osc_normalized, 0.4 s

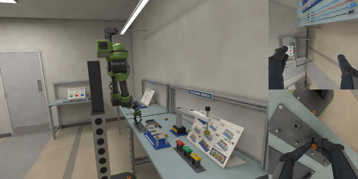R 315 208 882, -5 4 -100, -71 70 6, 5, tips 0 -13 145, 12 10 147, -12 10 146. L 94 632 1133, 3 81 -58, -2 -58 -82, 126, tips 0 75 145, 12 -74 147, -12 -74 147. Base. Camera -92 -1285 1522, 25 96 -16, 96 -26 -6

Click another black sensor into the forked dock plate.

[0.147, -0.334, 0.356, 0.002, -0.003, 0.045, 1.00, 0.000, 0.000, 0.000, 0.000, 0.000, 0.000, 0.000, 0.000, 0.000, 0.000, 0.000, 0.000, 0.000, 0.000, 0.000, -1.00, 0.000, 0.000, 0.000, 0.000, 0.000, 0.000, 0.000, 0.000, 0.000, 0.000, 0.000, 0.000]
